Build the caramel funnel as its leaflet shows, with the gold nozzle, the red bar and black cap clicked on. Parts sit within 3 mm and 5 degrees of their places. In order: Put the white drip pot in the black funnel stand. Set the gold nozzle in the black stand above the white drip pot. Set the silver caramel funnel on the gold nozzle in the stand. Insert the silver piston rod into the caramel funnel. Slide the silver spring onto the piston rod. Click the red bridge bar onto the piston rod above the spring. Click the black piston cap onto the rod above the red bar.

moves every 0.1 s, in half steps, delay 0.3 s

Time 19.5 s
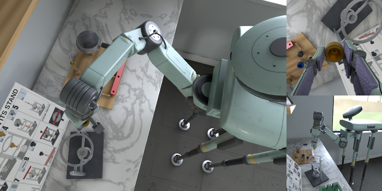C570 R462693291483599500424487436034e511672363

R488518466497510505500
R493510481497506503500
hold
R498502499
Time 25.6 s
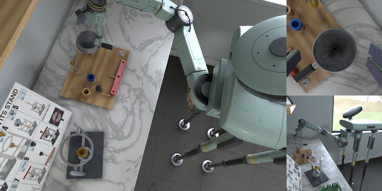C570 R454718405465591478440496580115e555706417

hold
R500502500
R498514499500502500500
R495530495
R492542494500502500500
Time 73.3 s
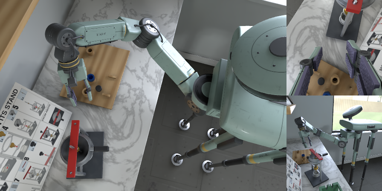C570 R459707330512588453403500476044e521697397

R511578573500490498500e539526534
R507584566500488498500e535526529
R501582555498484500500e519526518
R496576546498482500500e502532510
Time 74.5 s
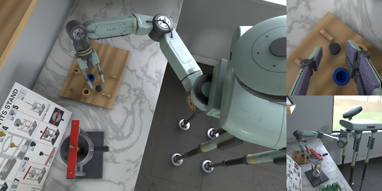C570 R462741357521586454409500458044e534711409

R504540491
R506544488
R504540491
R503530493
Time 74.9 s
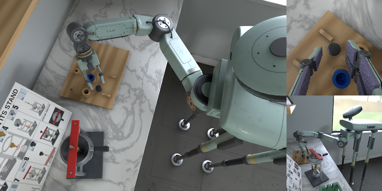C570 R463745356521586454409500458044e534714410

R501516498
hold
hold
R500500500500500500471
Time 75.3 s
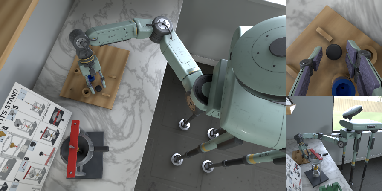C570 R464752354521586454409500458044e535717411

hold
hold
hold
hold
hold
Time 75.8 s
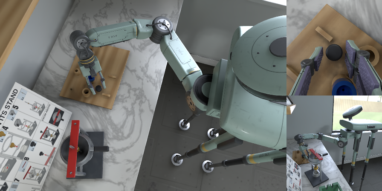C570 R464753354521587454409500458035e535717411

hold
hold
hold
hold
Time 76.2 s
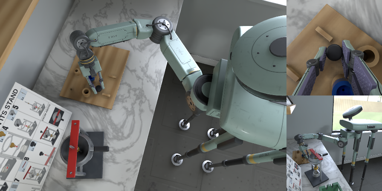C570 R464753354521586454409500458028e535717411

R500480500
R500456498
R500432490500504500500
R501418479502508500500
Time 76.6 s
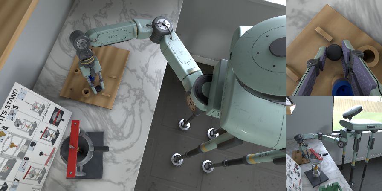C570 R464751354521586454409500458027e535717411

R501410461502514500500e495444487
R502410446500518500500e496438484
R499412436500522500500e496442482
R499418434500524500500e495448481
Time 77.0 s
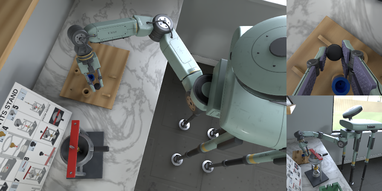C570 R464738352519587454408500462027e534708409

R498420431500524500500e495446477
R497422427500522500500
R495426425498522500500
R492428424498522500500e480462468
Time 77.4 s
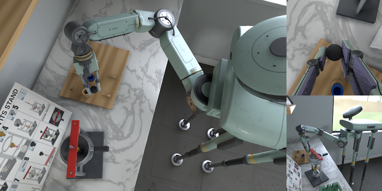C570 R464720338511587453403501477027e533695404

R492430422498520500500e467478465
R491432418498520500500e455488459
R491434416498520500500e452492454
R489436416498520500500e453488447
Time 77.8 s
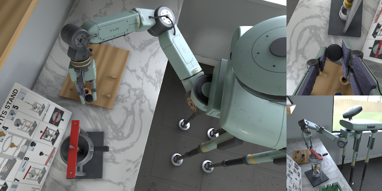C570 R462702320503587451400500495027e528687397

R488442413498518500500e448490438
R484450407498516500500e451486431
R482464406498512500500e448494428
R481476412499508502500e457492432
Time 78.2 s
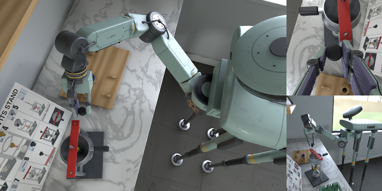C570 R460690305497587451400500507027e517684385

R483488428
R485494446
R490496465498502500500
R495498479e485506481
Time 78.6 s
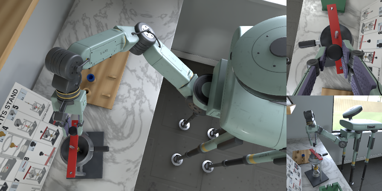C570 R457683286493587451401500515027e509682371

R498500490
hold
hold
hold
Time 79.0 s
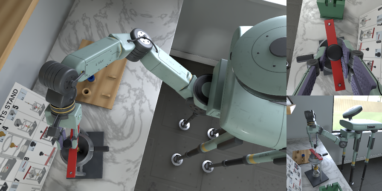C570 R455682279492586450401500516027e506682367

R500506500
R500514498
R500516498
R500514498
hold
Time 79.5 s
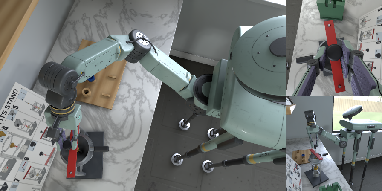C570 R455684279492586450401500516027e506683367

R500502500
hold
hold
R500506500
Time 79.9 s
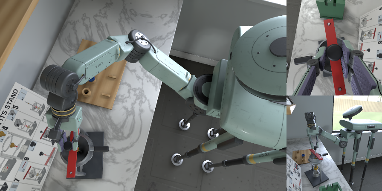C570 R455686278492586450401500516027e506684368

R500512500
R500514502
R500514502
R500516500
R498520500
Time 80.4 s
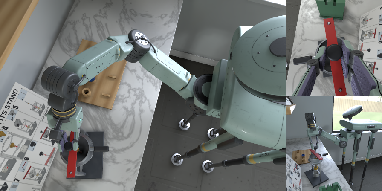C570 R455687279492586450401500516027e506685369

R498524499
R496528499
hold
hold
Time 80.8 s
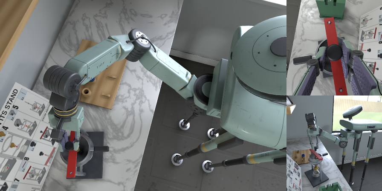C570 R455687279491586449401499516027e506686370

R498518499
R498508499
R497500497
R497494497
hold
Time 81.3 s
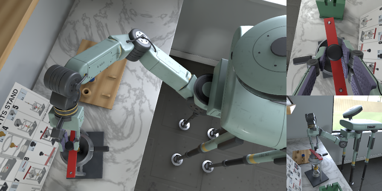C570 R455687279491586449401499516027e506685370

hold
hold
hold
hold
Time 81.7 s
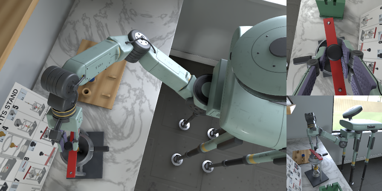C570 R455687278492586450401500516027e506685368

R500500502
R500502502500500500515
R500504502
hold
R500502500
R500498500
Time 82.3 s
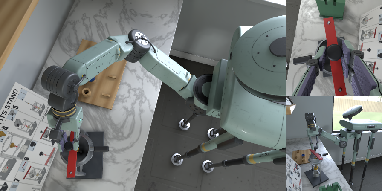C570 R455687279492586450401500516038e506685369

R502484508
R504466518
R505450532
R508446543500500500538
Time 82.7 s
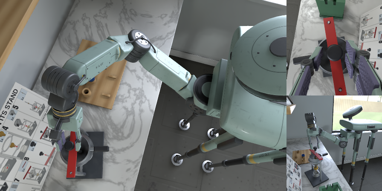C570 R455686279492586450401500516042e506684368

R511456563
R512474577
R511488584
R512494577
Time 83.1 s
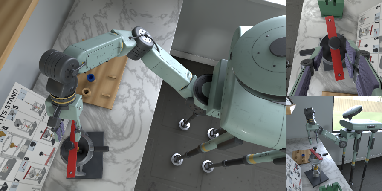C570 R457676288492586450401500516046e509680370

R510498561
R508498543
R503500522
hold
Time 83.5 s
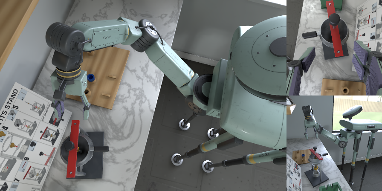C570 R459674304492586450401500516079e514682380

R500500500
hold
hold
hold
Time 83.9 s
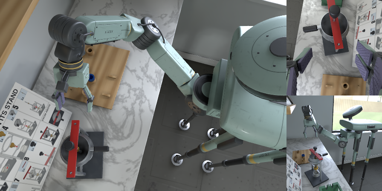C570 R459674307492586450401500516080e515682381

hold
hold
hold
hold
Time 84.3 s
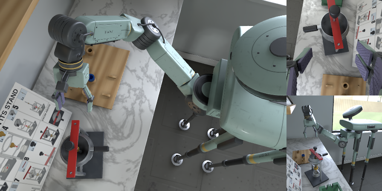C570 R459674307492586450401500516080e515682381

hold
hold
hold
hold
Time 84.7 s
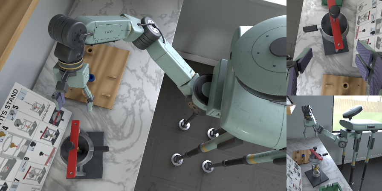C570 R459674307492586450401500516080e515682381

done
